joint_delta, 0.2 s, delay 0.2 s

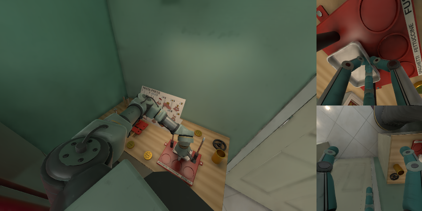R joints 80 59 -66 123 -136 135 126, 400 -289 338, 0 0 -100, 37 93 0, 142, tips 0 -82 147, 71 41 147, -71 41 147. L joints 70 36 -110 103 -139 75 -111, 430 178 32, 4 0 -100, -97 -22 -4, 0, tips 0 9 146, 5 -4 146, -6 -4 145. Torso joints 455. Base. Head 44 39. Camera 88 58 741, 56 53 -64, 69 -72 0

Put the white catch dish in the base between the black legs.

R500500500499500500500500 L499500500499498498501502t500502500i502499500m498499500 B500500500
